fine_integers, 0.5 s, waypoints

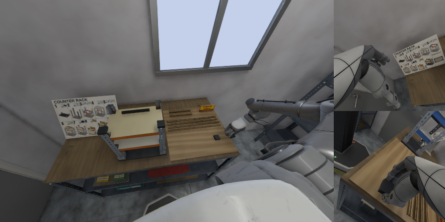R 333 -625 901, 0 0 -100, 15 99 0, 32, tips 15 28 134, 25 76 135, 7 77 135, -11 71 132. L 537 440 1434, 0 0 -100, -100 0 0, 104, tips 9 10 133, 25 -112 135, 7 -113 135, -11 -113 131. Base. Head -23 47. Camera 128 -32 1600, 63 -26 -73, -39 -92 0
33317,-62482,90133,2365,31284,29,3214,1489,2802,13375,2465,7619,13536,679,7653,13522,-1126,7148,13150,53664,44002,143405,22203,-22202,-28,10370,877,991,13309,2491,-11246,13485,652,-11257,13531,-1134,-11325,13128,0,0,0,-3975,8186

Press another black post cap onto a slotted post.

33767,-61585,90820,2365,31288,29,1767,1489,4303,12975,2374,6649,13336,652,6937,13333,-1129,7142,13153,53650,44017,143400,22192,-22192,-6,10370,877,991,13309,2491,-11246,13485,653,-11257,13531,-1134,-11325,13128,6,7,1,-4000,8197
